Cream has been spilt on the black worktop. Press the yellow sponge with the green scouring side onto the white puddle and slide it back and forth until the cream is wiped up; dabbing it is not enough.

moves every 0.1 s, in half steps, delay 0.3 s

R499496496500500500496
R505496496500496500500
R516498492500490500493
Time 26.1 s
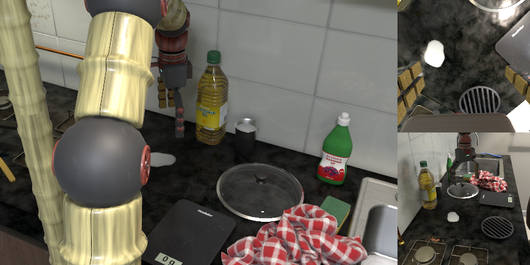C535 R487665496500600500527500404132e477552400

R537502485500486500500
R562506476500484500500
R582508469500484500492
R594508465500484500492
R599510463502484499500
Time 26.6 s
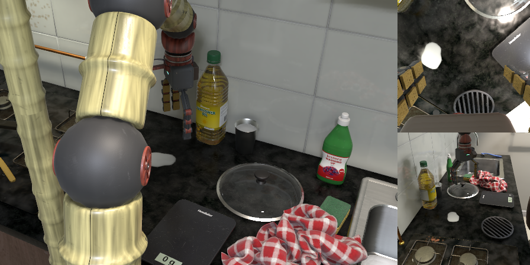C535 R494666494500600500535500406125e480552399

R599510463501484497497
R601512461499484498500
R599510463499484498496
R602510464499484498500
R602510464499484498495
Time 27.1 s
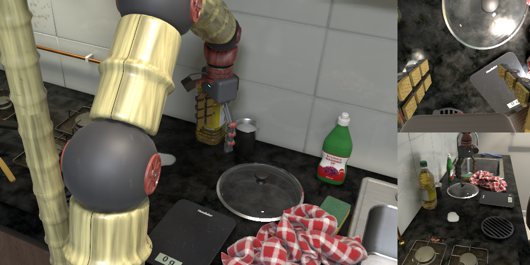C535 R522670484499600500550501413113e490552395

R601510463499484498500
R601510463499484498495
R600508465501484497500
R600510465501484497496
R599510463499484498500
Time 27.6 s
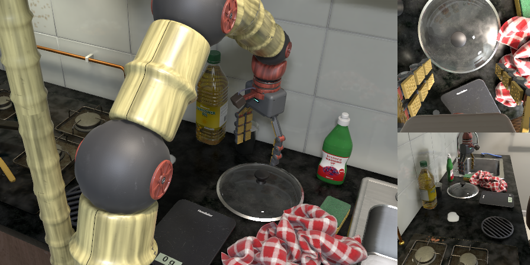C535 R546673476499600500561500420103e502554394

R601512463499484498496
R599518463499484498500
R598526464499484498495
R586536468499484498500
R571546473501484497495
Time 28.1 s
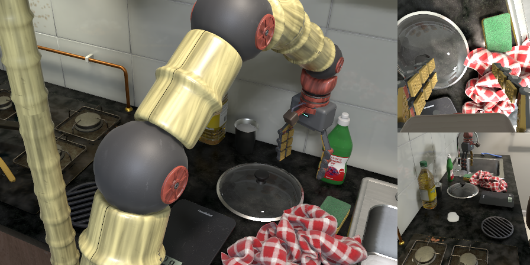C535 R573677467499600500572500430096e515559393

R548544481501484497500
R525532487501484497500
R508516493499490498500
hold
R497498499500498500500
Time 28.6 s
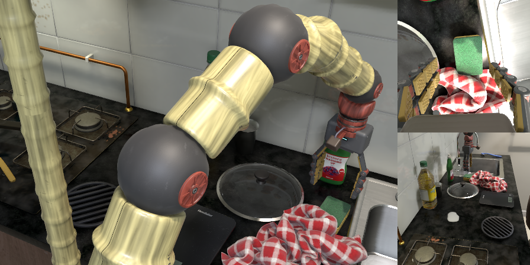C535 R589688462500600500581500441088e525567395

hold
hold
hold
R499496498
R499498498502500499497
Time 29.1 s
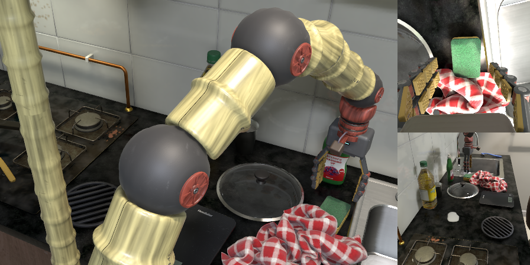C535 R590689462500600500582500443088e526567395

R501508497
R501522496500502500496
R504542494500502500500
R505554496
R505554496
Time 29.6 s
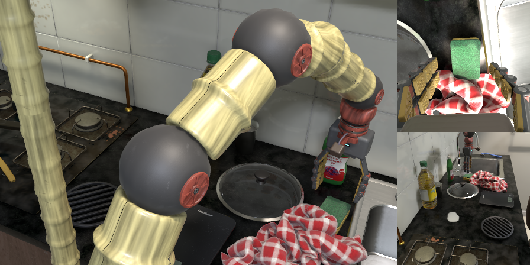C535 R590692462500600500582500443088e527568396

R501546496501500497463
R499534496
R496526495
hold
hold
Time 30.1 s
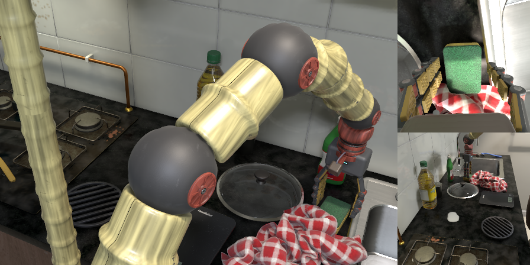C535 R591704461500600500582500443074e530574399

R499498496
hold
R499500498500500500496
R499498498
R502492499
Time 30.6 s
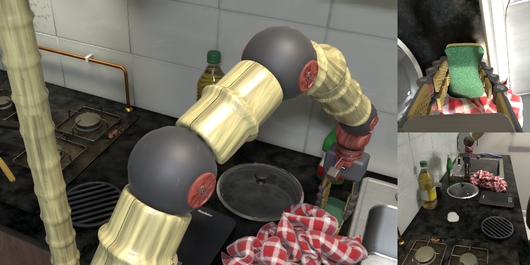C535 R591706461501600501582500443049e531575399

R507482502
R513464506
R512446509
R502430506
R489426504
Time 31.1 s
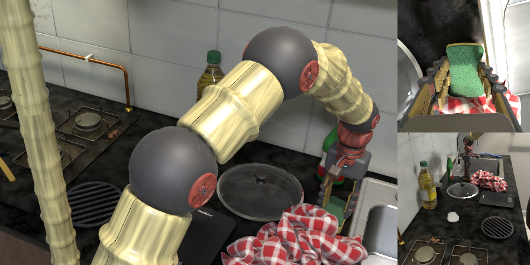C535 R593703462500600500582500443047e531575399

R477428506
R472438510
R475458509
R485474505
hold
